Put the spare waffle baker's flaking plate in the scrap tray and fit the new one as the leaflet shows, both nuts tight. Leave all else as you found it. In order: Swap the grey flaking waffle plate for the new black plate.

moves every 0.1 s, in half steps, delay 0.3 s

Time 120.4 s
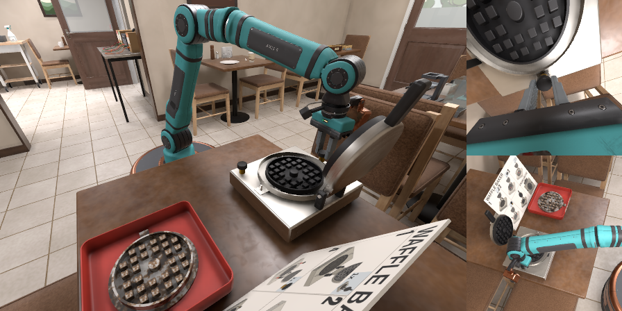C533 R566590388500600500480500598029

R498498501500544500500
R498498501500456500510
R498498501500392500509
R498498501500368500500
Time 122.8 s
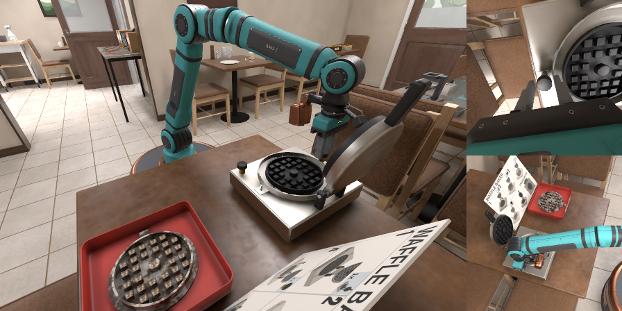C533 R566590388500600500419500441036

R498498501500634500500
R498498501500638500490
R498498501500638500500
R498498501500638500500
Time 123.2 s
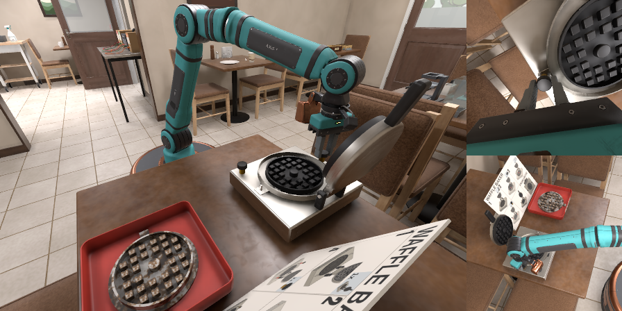C533 R566590388500600500400500490029

R498498501500638500500
R498498501500638500500
R498498501500638500500
R498498501500638500500
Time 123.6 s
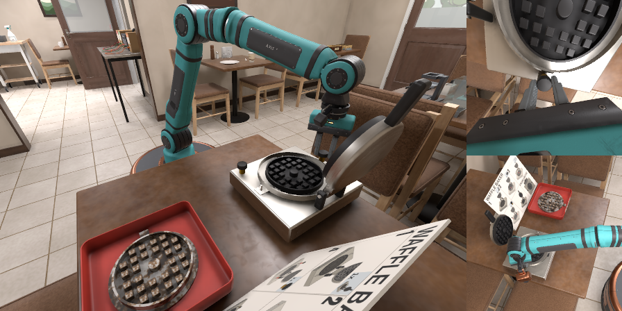C533 R566590388500600500426500567028

R498498501500638500500
R498498501500638500500
R498498501500622500500
R498498501500544500500
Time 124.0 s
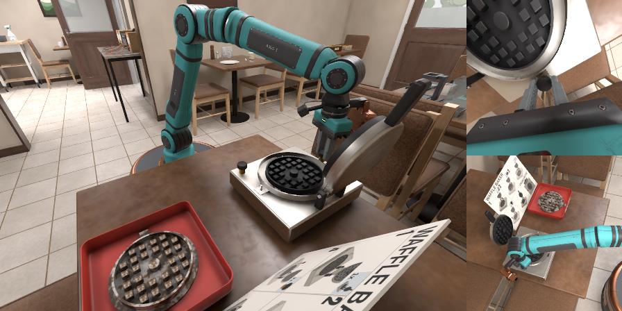C533 R566590388500600500501500600028

R498498501500456500510
R498498501500392500509
R498498501500368500500
R498496501500362500500
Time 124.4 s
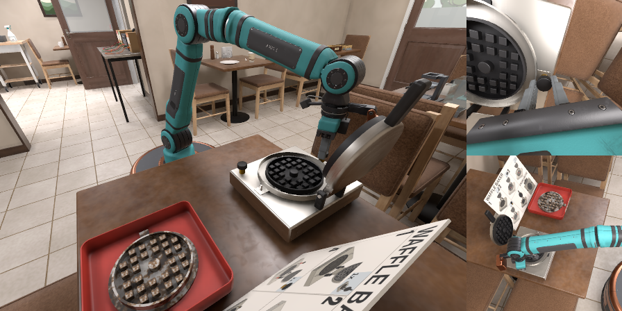C533 R566590388500600500552500585028

R498496501500362500500
R498496500502362500500
R498496500502362500500
R498498500502362500500
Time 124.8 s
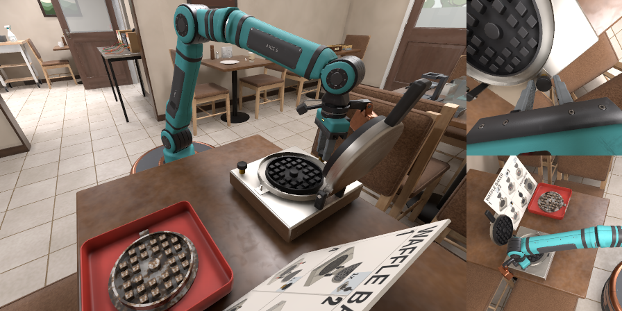C533 R566591388500600499477500597037

R498496501500362500500
R498496501500364500500
R498496501500364500500
R498498500500362500500
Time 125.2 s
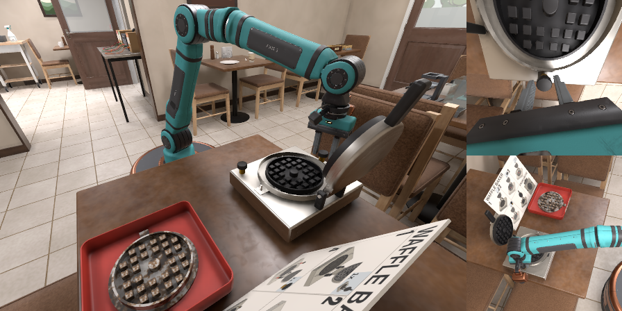C533 R566591388500600500412500548037

R498498500500378500500
R498498501500454500500
R498496501500544500483
R498496501500608500500
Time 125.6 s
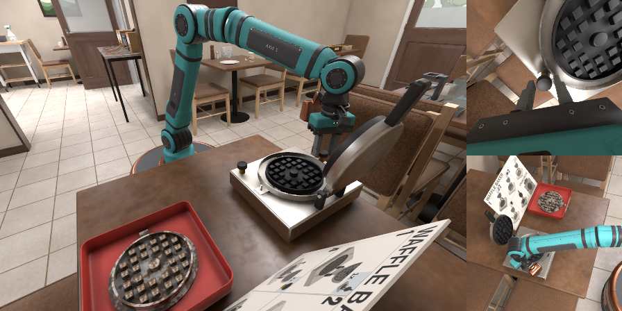C533 R566591388500600500405500468037

R498496501500632500500
R498496501500638500500
R498496501500638500500
R498496501500638500500
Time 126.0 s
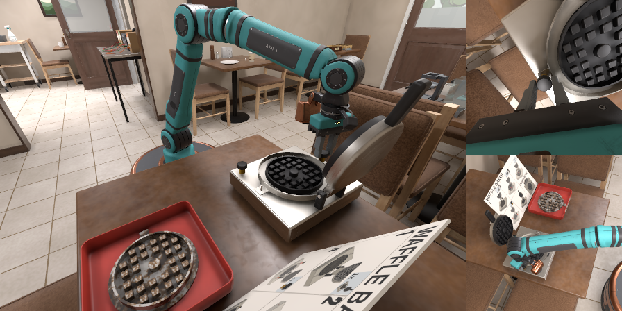C533 R566591388500600500400500490029

R498496501500638500500
R498496501500638500500
R498496501500638500500
R498496501500638500500
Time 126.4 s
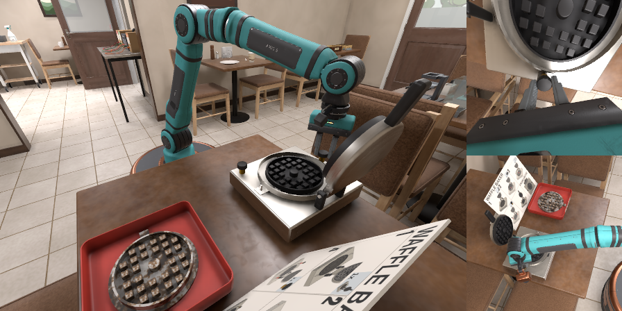C533 R566591388500600500426500567029

R498496501500638500500
R498496501500638500500
R498496501500622500500
R498496501500544500500
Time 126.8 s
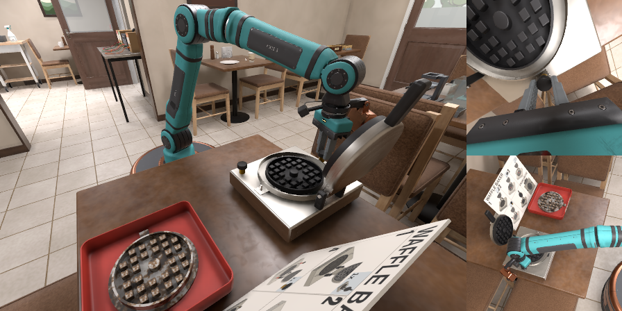C533 R566591388500600500501500600029

R498496501500456500510
R498496501500392500509
R498496501500368500500
R498498501500362498500
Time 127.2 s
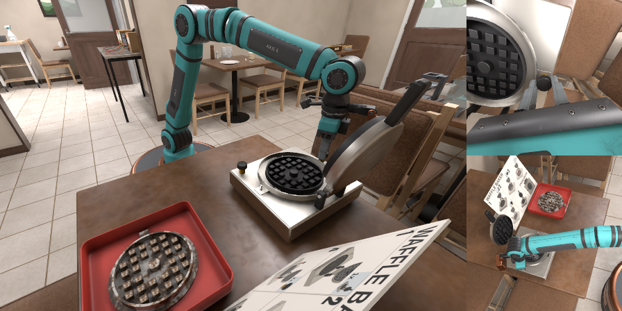C533 R566591388500600500552500586029

R498498501500362498500
R496498501500362500500
R496496499500362500500
R498498500502362500500
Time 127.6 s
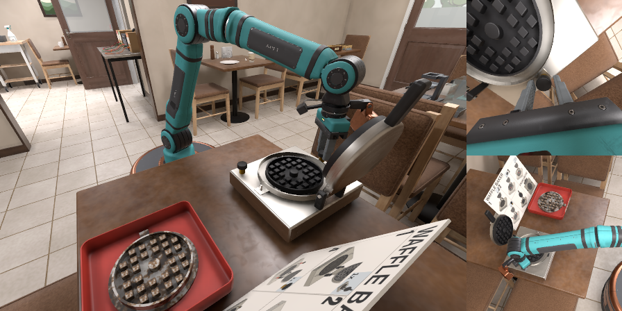C533 R566591388500600500477500597038

R498498500502364500500
R498498501500364500500
R498496501500362500500
R498496501500362500500
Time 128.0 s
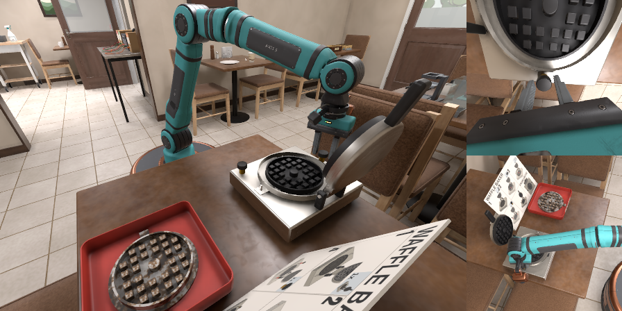C533 R566591388500600500412500548038

R498496500500378500500
R498498500500456500500
R498496501500544500483
R498496501500608502500
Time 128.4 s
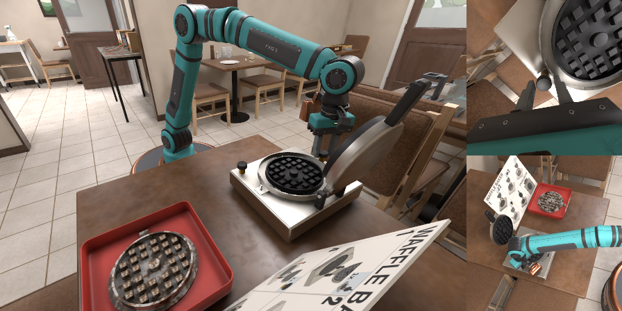C533 R566591388500600500405500468038

R498496501500632500500
R498496501500638500500
R498496501500638500500
R498496501500638500500
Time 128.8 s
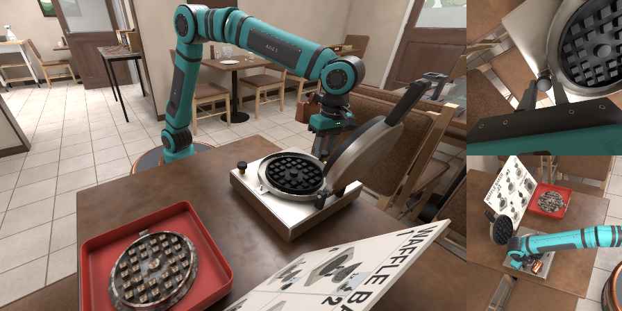C533 R566591388500600500400500490029

R498496501500638500500
R498496501500638500500
R498496501500638500500
R498496501500638500500
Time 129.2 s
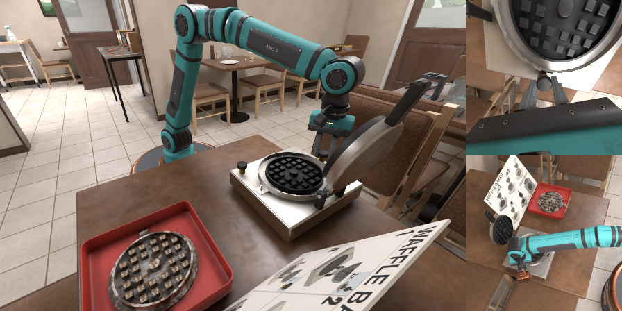C533 R566591388500600500434500575029

R498496501500638500500
R498496501500638500500
R498496501500630500500
R498496501500590500500
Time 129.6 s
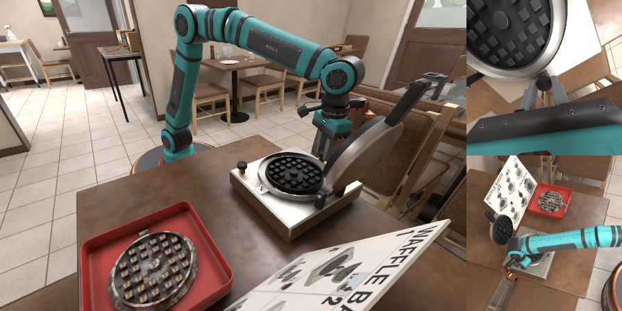C533 R566591388500600500501500600029

R498496501500546500500
hold
hold
hold
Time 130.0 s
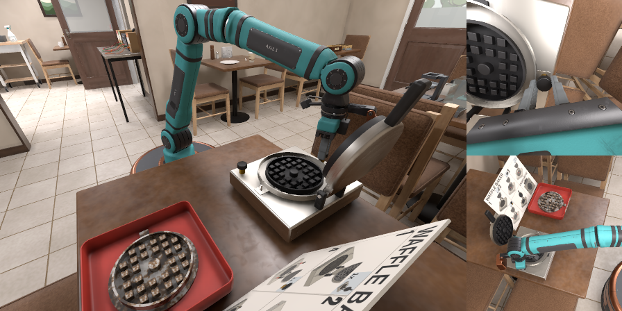C533 R566591388500600500564500577029

R498496501500454500510
R498496501500408500509
R498496501500374500500
R498498501500364500500
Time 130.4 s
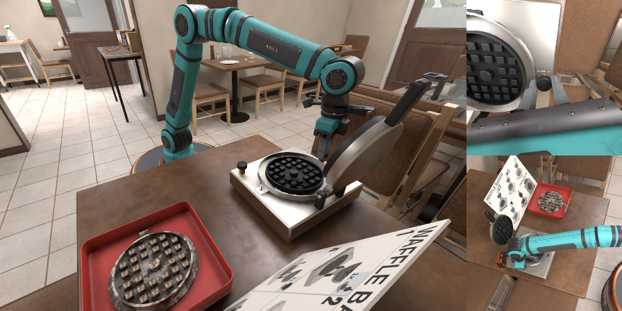C533 R566591388500600500565500576029

R498498501500362500500
R498498501500362500500
R498496500500362500500
R498496500500362500500
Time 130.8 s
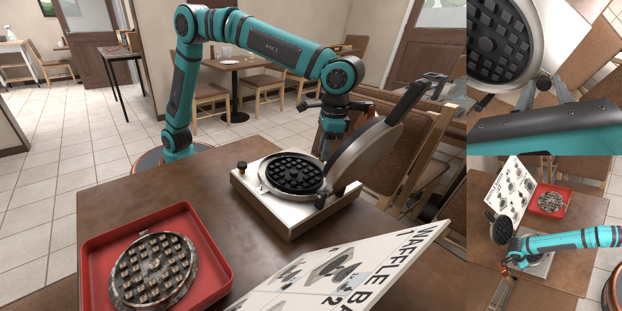C533 R566591388500600500498500600038

R498496500502362500500
R498498501502362500500
R498498501500364500500
R498498501500364500500
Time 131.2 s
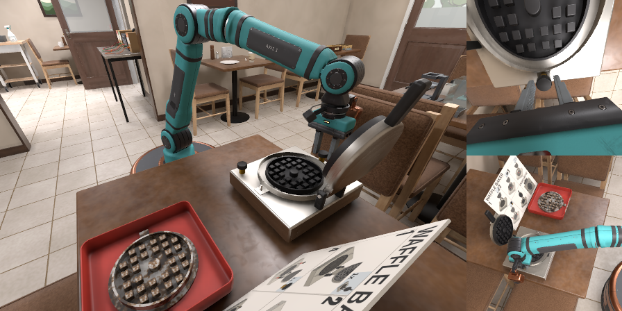C533 R566591388500600500418500557038

R498496500500362500500
R498496500500378500500
R498496500500454500500
R498496501500544500483
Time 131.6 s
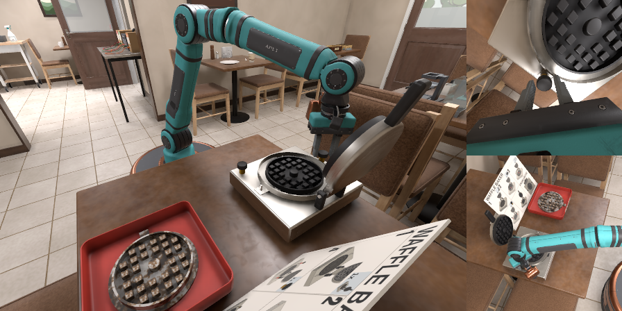C533 R566591388500600500401500488038

R498498501500608500500
R498498501500632500500
R498498501500638500500
R498498501500638500500
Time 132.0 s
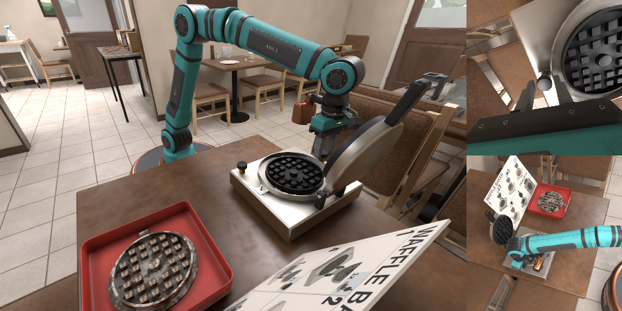C533 R566591388500600500404500471030

R498498501500638500500
R498498501500638500490
R498498501500638500500
R498498501500638500500
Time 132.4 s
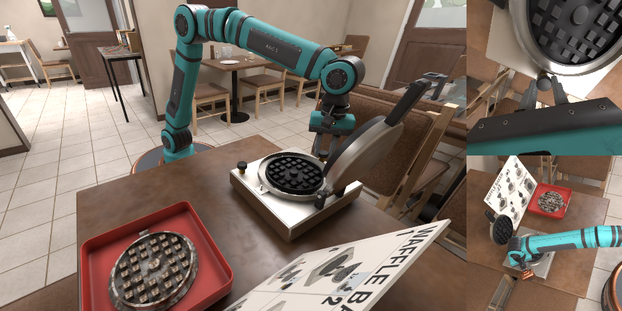C533 R566591388500600500414500551029

R498498501500638500500
R498498501500638500500
R498498501500638500500
R498498501500622500500
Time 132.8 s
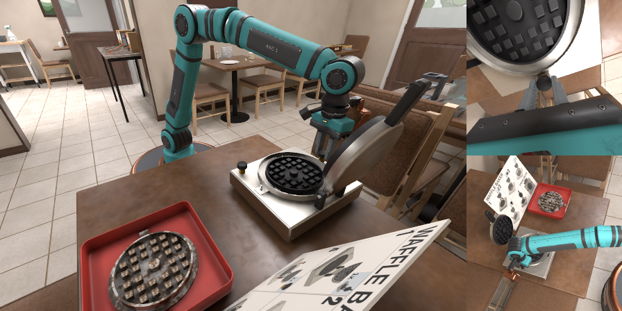C533 R566591388500600500490500600028

R498498501500544500500
R498498501500456500510
R498498501500392500509
R498498501500368500500
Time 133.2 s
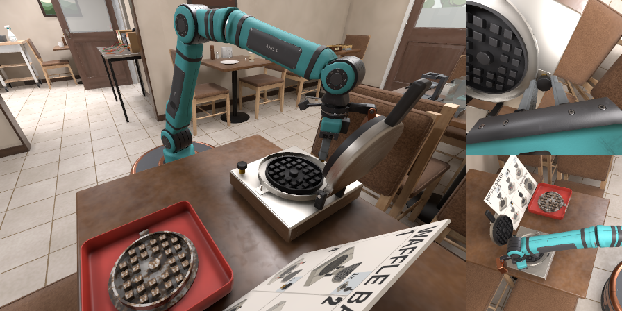C533 R566591388500600500554500584028

R498496501500362500500
R498496501500362500500
R498496501500362500500
R498496500502362500500
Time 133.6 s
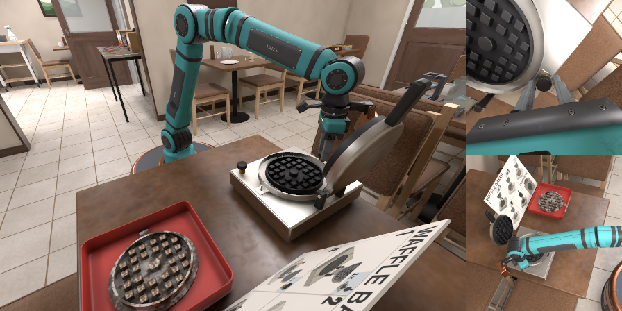C533 R566591388500600500498500600037

R498498500502364500500
R498498500500364500500
R498498501500362500500
R498496501500362500500
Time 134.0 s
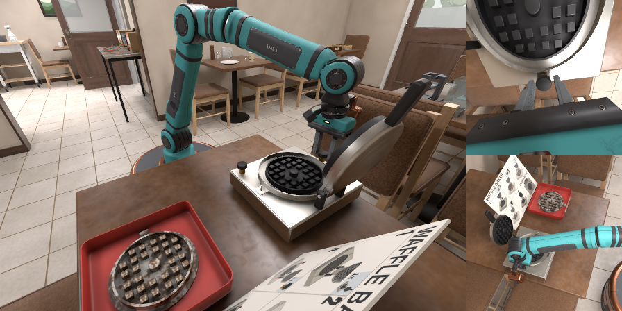C533 R566591388500600500424500565037

R498496501500362500500
R498496500500378500500
R498496501500456500500
R498496501500544500483
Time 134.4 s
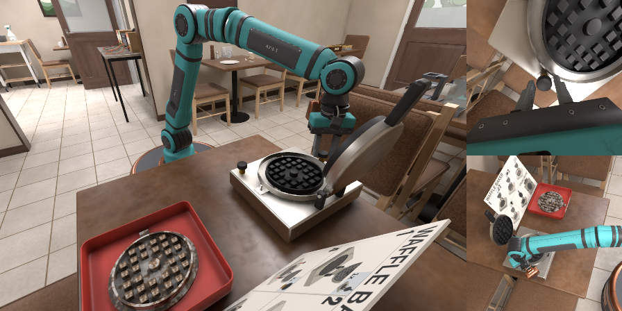C533 R566591388500600500401500488037

R498498501500608500500
R498498501500632500500
R498498501500638500500
R498498501500638500500
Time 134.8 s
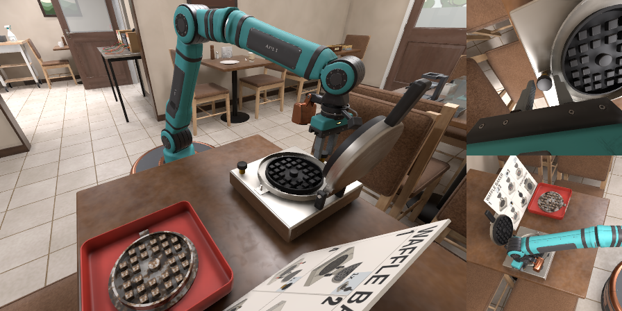C533 R566591388500600500404500471029

R498498501500638500500
R498498501500638500500
R498498501500638500500
R498498501500638500500
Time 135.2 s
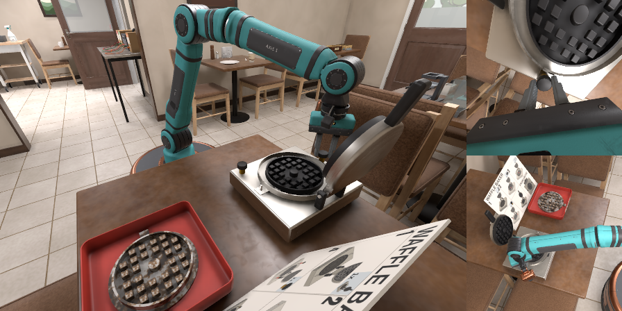C533 R566591388500600500414500551029

R498498501500638500500
R498498501500638500500
R498498501500638500500
R498498501500622500500
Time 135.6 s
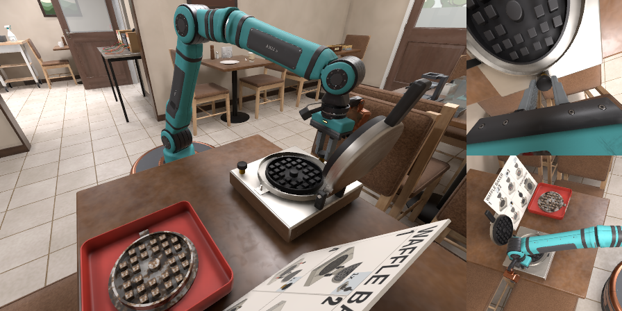C533 R566591388500600500480500598029

R498498501500544500500
R498498501500456500510
R498498501500392500509
R498496501500368500500
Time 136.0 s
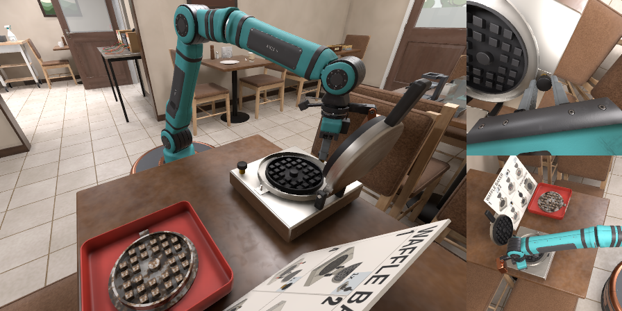C533 R566591388500600500554500584029

R496496501500362500500
R496496501500362500500
R498496500500362500500
R498496500502362500500
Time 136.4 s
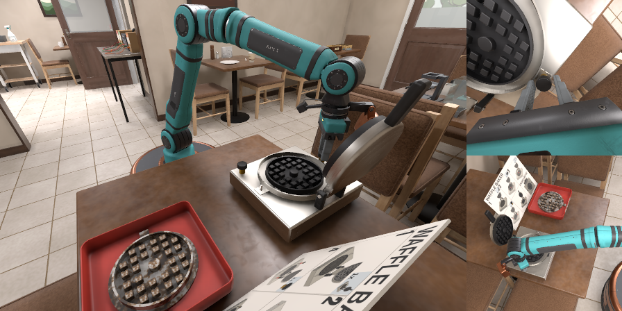C533 R566591388500600500498500600038

R498498500502362500500
R498498501502362500500
R498498501500362500500
R498496501500364500500
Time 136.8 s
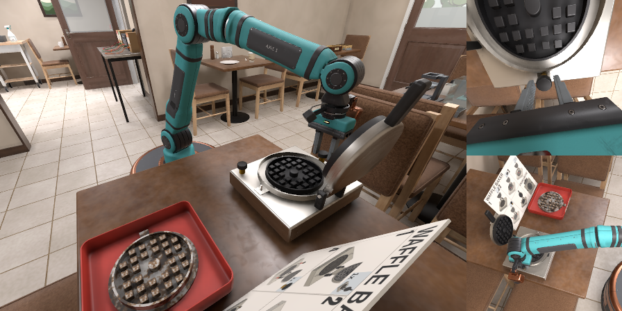C533 R566591388500600500424500565038

R498496501500364500500
R498496500500370500500
R498498500500408500500
hold
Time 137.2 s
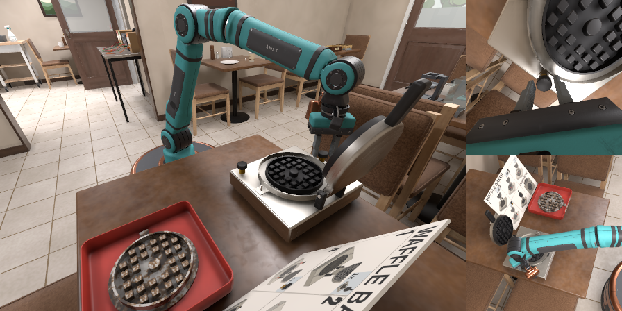C533 R566591388500600500401500488038

R498498501500486500500
R498496501
hold
R498496501500508500483
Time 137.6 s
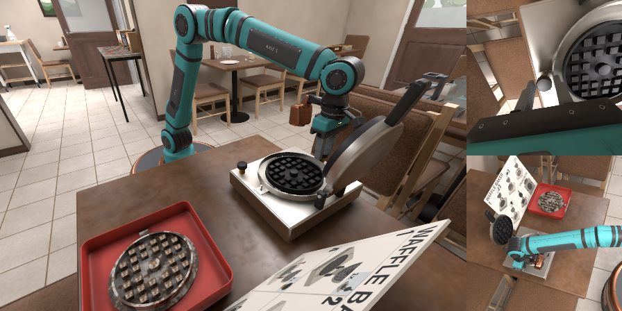C533 R566591388500600500419500441038

R498496501500546500500
R498496501500590500500
R498496501500624500500
R498496501500636500500
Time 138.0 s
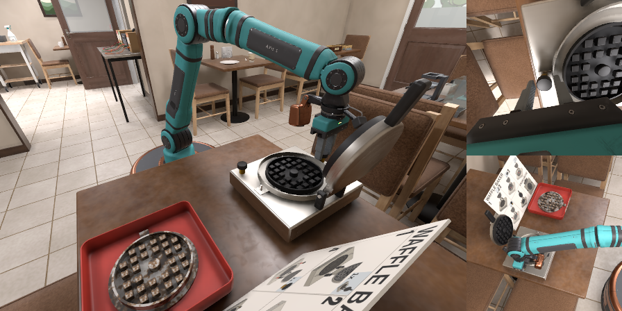C533 R566591388500600500418500443029

R498496501500638500500
R498496501500638500500
R498496501500638500500
R498496501500638500500
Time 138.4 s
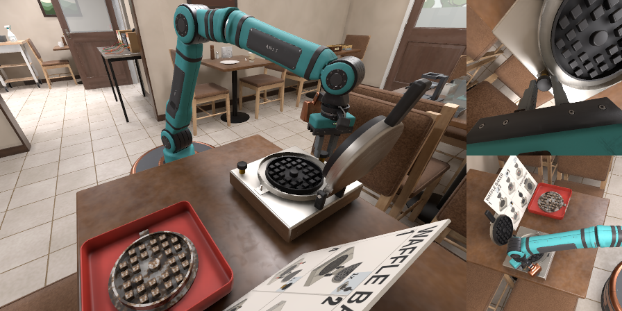C533 R566591388500600500401500511029

R498496501500638500500
R498496501500638500500
R498496501500636500500
R498496501500636500500
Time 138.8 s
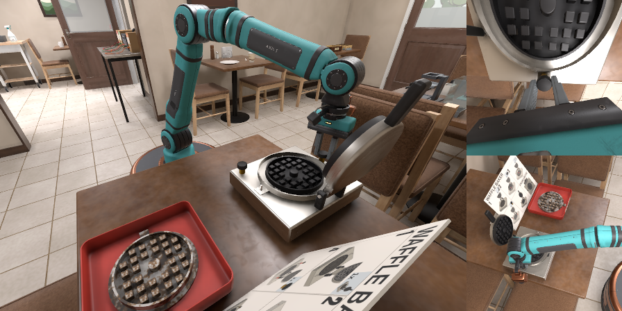C533 R566591388500600500442500581029

R498496501500638500500
R498496501500624500500
R498496501500546500500
R498496501500456500510
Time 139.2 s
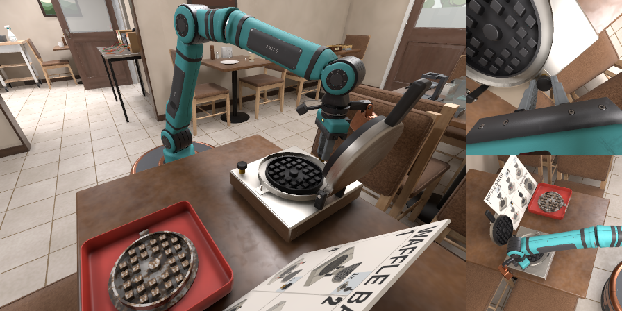C533 R566591388500600500531500595029

R498496501500392500509
R498496501500368500500
R498498501500362500500
R498498501500362500500
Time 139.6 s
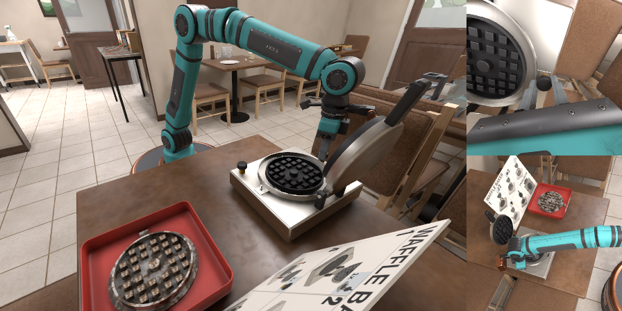C533 R566591388500600500538500592039

R498498500500362500500
R498498500500362500500
R496498499502362500500
R496496501502362500500
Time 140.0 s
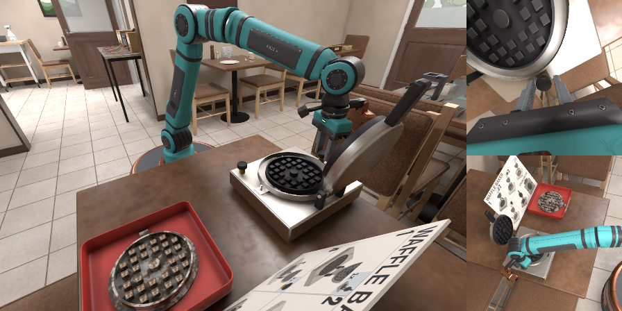C533 R566591388500600500458500591038

R498496501500362500500
R498496501500362500500
R498496501500362500500
R498498500500378500500
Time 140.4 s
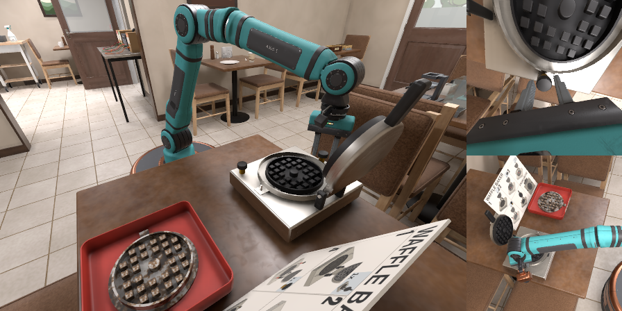C533 R566591388500600500404500529038

R498498500500456500500
R498498501500544500483
R498496501500608500500
R498496501500632500500
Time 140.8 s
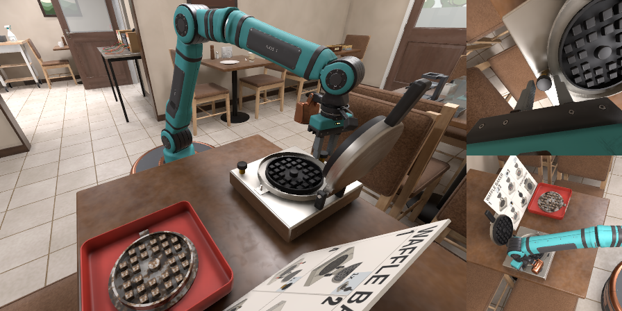C533 R566591388500600500411500454038

R498496501500638500500
R498496501500638500500
R498496501500638500500
R498496501500638500490
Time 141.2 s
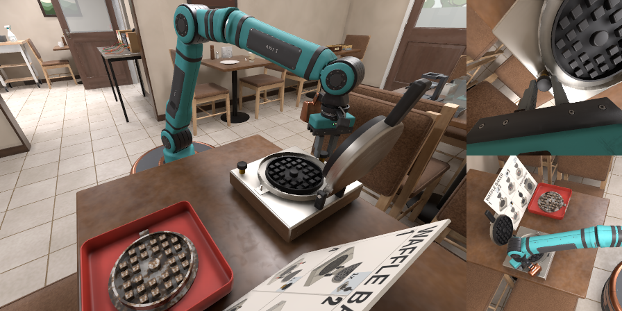C533 R566591388500600500401500511029

R498496501500638500500
R498496501500638500500
R498496501500638500500
R498496501500638500500
